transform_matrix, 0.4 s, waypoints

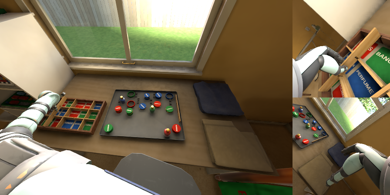R 298 -363 442, -1 0 -100, 92 39 -1, 81, tips 13 -10 103, 18 89 104, 3 90 105. L 251 793 62, -1 8 -100, 20 -98 -8, 0, tips 13 -32 104, 18 -45 105, 4 -45 105. Camera 102 27 664, 60 22 -77, 32 -95 -2
right matrix: -0.385 0.923 -0.007 0.298 0.923 0.385 -0.002 -0.363 0.000 -0.007 -1.000 0.442; gripper: 0.081; thumb: 0.013 -0.010 0.103; index: 0.018 0.089 0.104; middle: 0.003 0.090 0.105
left matrix: 0.979 0.204 -0.013 0.251 0.204 -0.976 0.079 0.793 0.003 -0.080 -0.997 0.062; gripper: 0.000; thumb: 0.013 -0.032 0.104; index: 0.018 -0.045 0.105; middle: 0.004 -0.045 0.105

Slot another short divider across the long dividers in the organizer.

right matrix: -0.382 0.924 -0.007 0.297 0.924 0.382 -0.001 -0.363 0.002 -0.007 -1.000 0.442
left matrix: 0.979 0.201 -0.043 0.252 0.204 -0.976 0.077 0.791 -0.026 -0.084 -0.996 0.056; thumb: 0.015 -0.045 0.099; index: 0.017 -0.036 0.102; middle: 0.004 -0.041 0.103
